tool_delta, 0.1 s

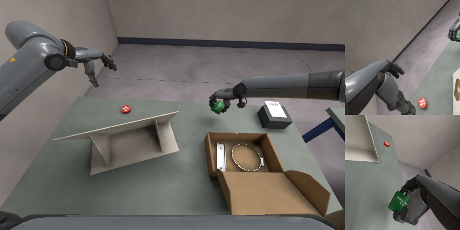R 240 552 482, 1 100 1, -76 0 65, 44, tips 17 15 123, 26 76 124, 6 76 124, -15 76 121. L -268 331 457, 6 99 13, -42 14 -89, 85, tips 16 4 123, 28 -97 125, 6 -97 125, -17 -98 121. Base. Head 0 52. Camera 659, 0 79 61, 100 0 0

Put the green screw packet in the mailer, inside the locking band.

R522457480502498489485t502526494i499485497m500491498r500496500 L501500499500500500500t500500500i500499500m500500500r500501500 B500500500
